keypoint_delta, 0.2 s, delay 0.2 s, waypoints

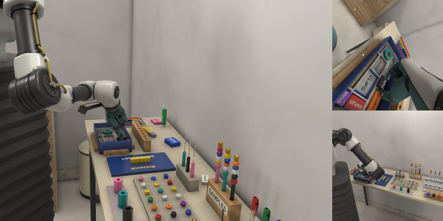R -154 462 1140, 40 91 0, -31 14 94, 25, tips 14 20 124, 15 73 125, 6 45 63, -10 42 56, -22 42 51. Base. Camera 494, 2 29 96, 100 -5 0

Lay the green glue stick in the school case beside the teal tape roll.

R500500501501499494499501502t500499500i500501500m500499505r500500503l501499501 B500501500
